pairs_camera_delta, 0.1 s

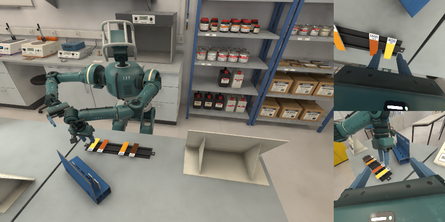R -571 50 938, 69 58 -43, -70 39 -59, 110. L -437 163 925, 2 66 75, -99 -10 11, 42. Base. Camera 751, 2 -82 -57

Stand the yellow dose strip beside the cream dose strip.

R: position x=+0 y=+0 z=+0 | L: position x=-2 y=+15 z=+14 rotation rx=+1.4 ry=-0.2 rz=-0.6 | base forward=+0 left=+0 turn_left=+0.0
